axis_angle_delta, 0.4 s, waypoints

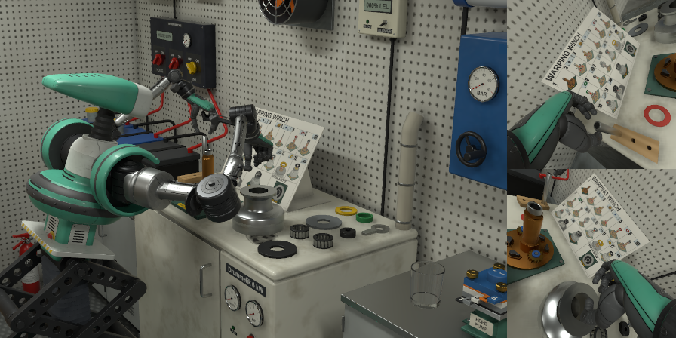R 500 -227 984, 0 -1 -100, 86 50 0, 17, tips 17 24 106, 17 70 107, 6 43 74, -10 40 66, -22 39 59. L 616 251 997, 0 0 -100, -76 65 0, 32, tips 15 -23 124, 24 -70 125, 6 -70 125, -10 -40 66, -22 -39 60. Base. Camera -666 -1875 1595, 55 78 -29, 82 -58 0

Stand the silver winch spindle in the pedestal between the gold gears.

right position: 0.0 0.0 0.0; thumb: 0.0 0.0 0.0; index: 0.0 0.0 0.0; middle: 0.0 0.0 0.0; ring: 0.0 0.0 0.0; little: 0.0 0.0 0.0
left position: 0.3 0.2 -2.6; rotation: -0.07 -0.92 0.38 0.1; gripper: 3.2; thumb: 0.0 0.1 0.0; index: 0.0 0.0 0.0; middle: 0.0 0.1 0.0; ring: 0.0 0.0 0.0; little: 0.1 0.0 -0.1
base: 0.0 0.0 0.0
